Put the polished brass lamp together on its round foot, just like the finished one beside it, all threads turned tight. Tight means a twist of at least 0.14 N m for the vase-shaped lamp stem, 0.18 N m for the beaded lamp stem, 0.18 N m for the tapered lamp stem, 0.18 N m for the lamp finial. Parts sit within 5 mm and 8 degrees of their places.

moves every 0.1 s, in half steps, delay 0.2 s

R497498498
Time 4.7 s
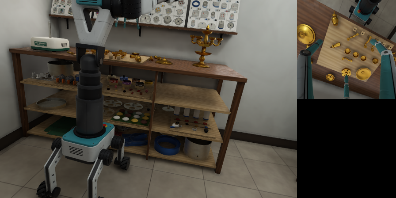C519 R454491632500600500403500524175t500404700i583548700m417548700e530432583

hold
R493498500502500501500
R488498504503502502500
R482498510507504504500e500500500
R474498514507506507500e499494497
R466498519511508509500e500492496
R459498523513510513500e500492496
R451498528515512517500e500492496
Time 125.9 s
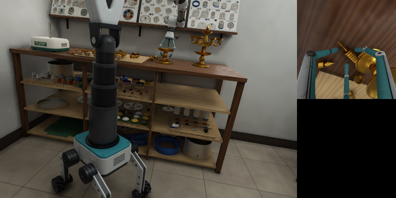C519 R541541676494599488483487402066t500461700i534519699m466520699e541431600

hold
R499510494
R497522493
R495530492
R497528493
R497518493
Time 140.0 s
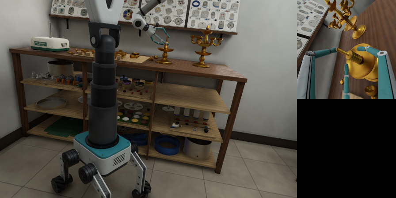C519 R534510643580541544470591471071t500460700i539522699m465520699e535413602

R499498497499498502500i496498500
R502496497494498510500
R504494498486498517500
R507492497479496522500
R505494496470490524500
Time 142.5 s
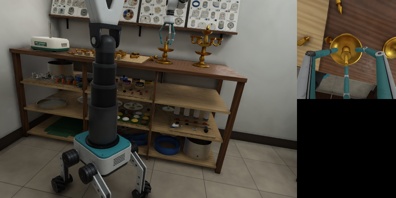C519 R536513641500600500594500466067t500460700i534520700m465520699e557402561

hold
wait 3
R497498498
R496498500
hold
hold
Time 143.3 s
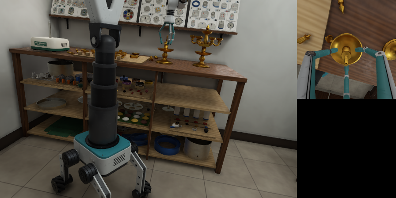C519 R536513641500600500594500466067t500460700i534520700m465520699e557402561

hold
Rt500503500i498498500m502498500
Rt500505500i496497500m504497500
Rt500505500i496497500
Rt500505500i495498500m504498500
Rt500505500i495498500m504498500
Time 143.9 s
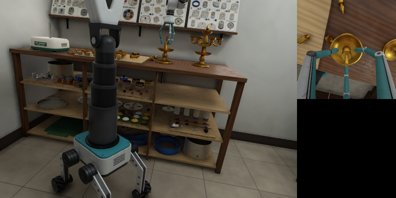C519 R535513641500600500594500466059t500465700i531518700m469518700e557402562

Rt500505500i495498500m504498500
Rt500505500i496497500m504498500
Rt500505500i496497500m504498500
Rt500505500i496497500m504498500
Rt500505500i495497500m504498500
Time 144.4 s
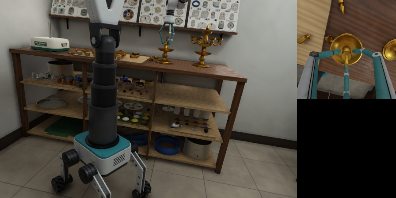C519 R535513641500600500594500466043t500473700i524514700m475515700e557402562

Rt500505500i495497500m504497500
Rt500505500i495497500m504497500
Rt500505500i495497500m504498500
Rt500500499i499500500m504498500
Rm504498500
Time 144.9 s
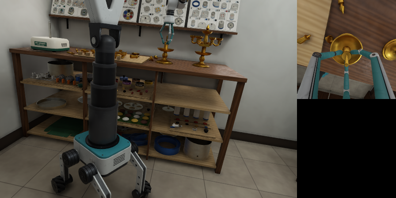C519 R535513641500600500594500466030t500479700i519511700m481511699e557402562

Ri500500499m504498500
Ri498498499m501500500
Rt500507499i489494497m509495497
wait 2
Rt500507498i490494497m509495497
Ri489493496m510494496
Rt500509498i488492496m512494496
Rt500510497i486491495m513493495
Rt500511496i485490494m514493495
R498498499500510500500t500512496i483489494m515492494
R499498497500528500500t500513496i482489493m517491494
R498498499500570500500t500514496i481488493m518490494
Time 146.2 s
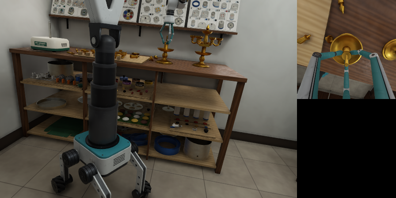C519 R535513641500600500594500465026t500480698i517510699m484509699e557402562

R498498499500608500500t500515495i479488492m519489493
R498498499500636500500t500516495i477488491m519488492
R498498499500644500500t500517494i476488490m520487491e476468523
R499498497502648501500t500518494i474487490m522486491
R501498498502648501500t500519493i473487489m523486490
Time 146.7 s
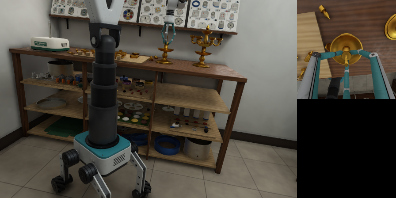C519 R535513641500600500553500415025t500480698i517509699m485509699e552395564

R501498498500648500500t500520493i472486488m524485489
R501498498500648500500t500521493i472485488m526485489
R499498497500646500500t500522492i471484487m528484487e461464532
R500498496500646500500t500523492i470483487m529483487
R500498496500648500500t500524491i468482485m530482486
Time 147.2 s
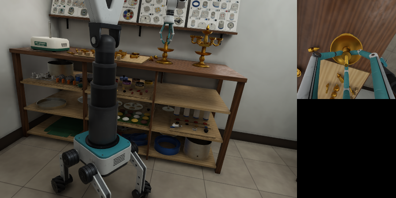C519 R535513642500600500446500416024t500481698i516509699m485509699e544385569

R500498496500648500500t500525491i467482485m531482485
R500498496501648498500t500526490i466481484m533481484
R500498496501648498500t500527490i465480483m534480483e446472536
R500498496500648500500i464480482
R500498496500642500500
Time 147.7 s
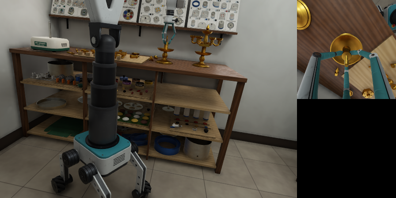C519 R535513642500600500402500522024t500481698i516509699m485509699e532376576

R502498494500622500500
R499498494500594500500
R499498494500556500500
hold
hold
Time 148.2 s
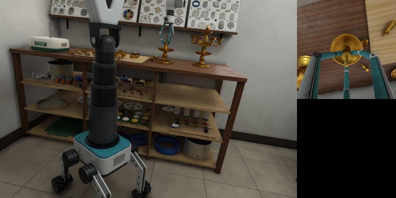C519 R535513642500600500452500588024t500481698i516510699m485509699e522371582

hold
R499498494500498500500t500520493i472484488m526484488
R499498494500494500500t500507498i490495497m509494497
R499498494500486500500t500499500i501500500m499500500
R498498496498472499500t500499500i501500500m499501500
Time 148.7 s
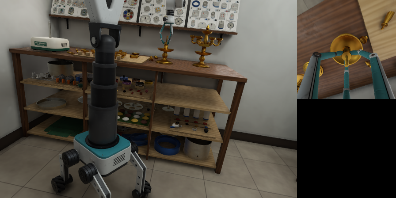C519 R535513642500600501454499589024t500481698i516510699m485509699e522371582

R498498496498438499500t500498500i502500500m499500500
R499498497498402499500t500498500i502500500m500501500
R499498497500376500500t500494500i506502500m496504500e565538477
R499498497500366500500t500493501i507503500m493505500
R498498499500364500500m493505500
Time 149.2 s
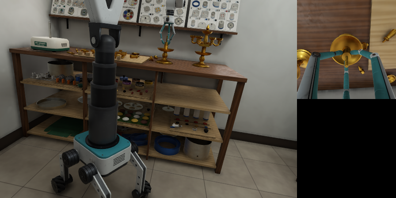C519 R535513641500600500416500554033t500477698i520512699m480511699e528373578

R498498499501366498500t500497501m496502500
R498496499501366498500m499500500
R499498497501366498500
R499498497498364499500e555556481
R498498499498364499500
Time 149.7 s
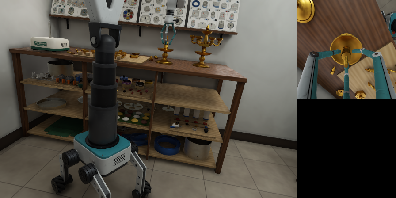C519 R535513641500600501416500446046t500471699i525514699m474515699e540381571

R498496499499366497500m501500500
R498496499501366498500
R498498499501366498500
R498498499500364500500
R499498497498364499500
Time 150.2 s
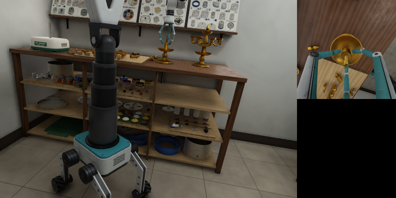C519 R535513641500600501492501400045t500471699i525514699m475515699e550391566

R498496499498364499500e531552492
R497496498501366498500
R498498499500366500500
R499498497500364500500
R499498497498364499500
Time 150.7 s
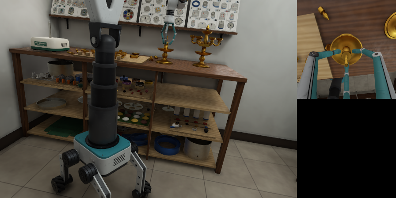C519 R535513641500600501581500442045t500471699i525514699m475515699e556400562

R497498498500364500500e517546499
R497498498501364498500
R498498499501364498500
R498498499500372500500
R498498499498412499500
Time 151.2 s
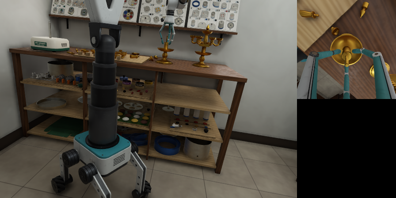C519 R536513641500600501592499540045t500471699i525514699m475515699e560408560

R497498498500454500500
hold
R497496498500498500500
hold
R498498499
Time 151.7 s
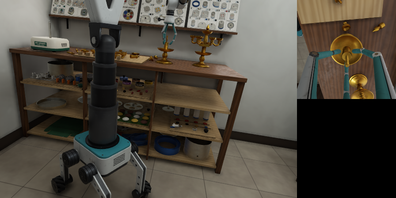C519 R535513641500600501569499573045t500471699i525514699m475515699e560410559

Rt500502500i498499500m502499500
R498498499500504500500t500504500i496498500m504498500
R498498499500510500500t500504500m504498500
R498498499500518500500t500504500i496498500m504498500
R498498499500532500500t500504500i496498500m504497500e499506509
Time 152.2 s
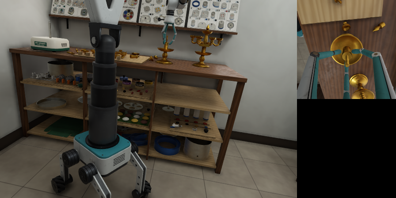C519 R535513641500600500571500571038t500475699i522513699m478513699e560409560

R499496497500570500500t500504500
R499498497500608500500t500504500i497498500m503497500
R499498497500636500500t500504500i501501500m504498500e487474513
R497498498500644500500t500499500m504498500
R498498499500648500500t500501500i499500500m501500500
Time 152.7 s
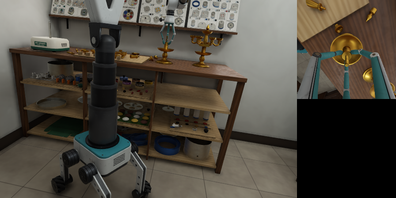C519 R536513641500600500598500521029t500479700i520510699m483510699e559406560

R497498501500648500500t500507498i488494497m507495497e483472520
R497498501500648500500t500510497i490494497m506495497
R498498499500646500500i492496498m506494498
R499498497501646498500i492495498m507493498
R499498497501648498500t500509497i491494497m508493497
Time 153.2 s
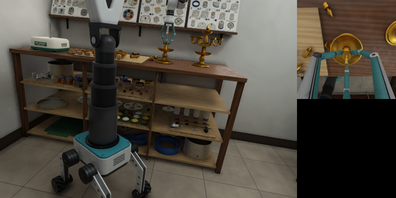C519 R535513641500600500552500415026t500480699i518510699m484510699e554398563

R499498497500648500500t500511497i490493496m510492496e470468524
R501498498502648501500t500512497i488493496m511492496
R501498498502648501500t500513496i487492495m512491495
R499498497500648500500t500514496i486491495m514490495
R499498497500646500500t500515496i486490495m516489494
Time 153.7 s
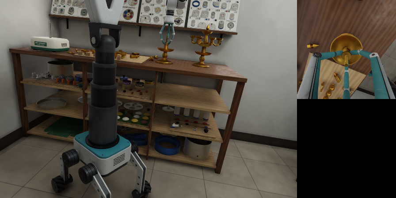C519 R535513642500600500446500416025t500480699i517510699m484509699e547388567

R499498497500646500500t500516495i484489494m517488493e456466536
R500498496500648500500t500517494i483488493m518487492
R500498496500648500500t500518494i482487493m520486492
R500498496500648500500t500519494i481486492m521485491
R499498494500646500500t500519494i479485491m522484490
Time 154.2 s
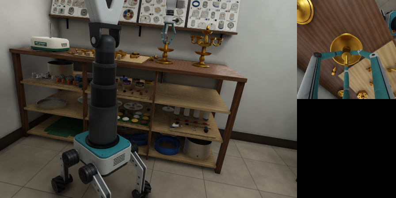C519 R535513642500600500401500511024t500481699i516510699m484509699e536378574

R499498494502642501500t500520493i478484490m523483489e447480538
R499498494502630501500t500522493i477484490m525483489
R499498494500590500500t500523492i475483489m526482488
R499498494500546500500i474482488m527481487
Rt500524491i473481487m528480486
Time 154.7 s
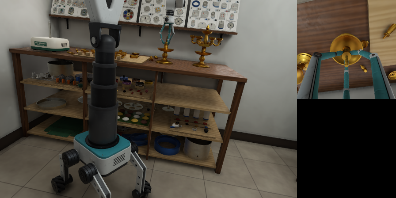C519 R535513642501600500449500586024t500482698i516510698m485509699e524371581

Rt500525490i472480486m529479485
Rt500526490i471480486m531478484
Rt500520493i477484490m524483489
R498498496499498502500t500507498i492494497m508494497
R498498496499494502500t500499500i501500500m499500500
R498498496500486500500t500499500i501500500m499501500
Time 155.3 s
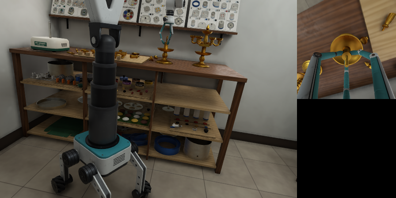C519 R535513642500600501451500587025t500481698i516510698m484509699e523371581

R498498496500472500500t500498500i502500500m499501500
R499498497500438500500t500498500i502501500m499501500
R498498499500402500500t500494500i505503500m495503500
R500498500500376500500t500493500i506503500m493505500e562540478
R500498500501366498500t500494501i505503501m492505500
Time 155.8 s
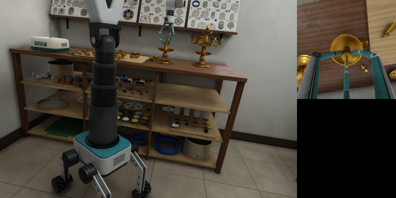C519 R535513641500600500425500567033t500477699i520512699m480511699e527373579

R501498498499364497500i503501501m497502500
R499498497499366497500
R498498499499366497500t500499500i501500500e558552480
R498498499500366500500
R498496499500364500500
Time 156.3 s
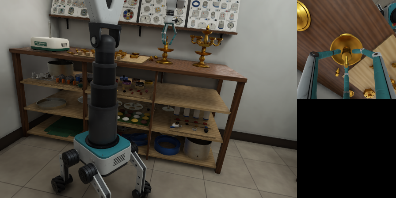C519 R535513642500600500408501461046t500471699i525514700m474515699e539381572

R499496497500364500500
R497498498499364497500
R498498499499366497500
R498498499501366498500
R498496499500366500500
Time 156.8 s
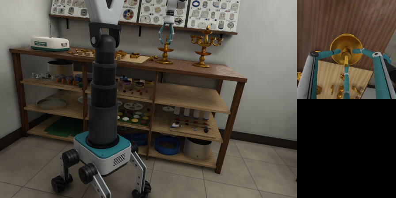C519 R535513642500600500486500401046t500470699i525515699m474515699e549390567

R499496497500364500500e533554490
R499498497498364499500
R498498499500364500500
R497498498500364500500
R497498498500364500500
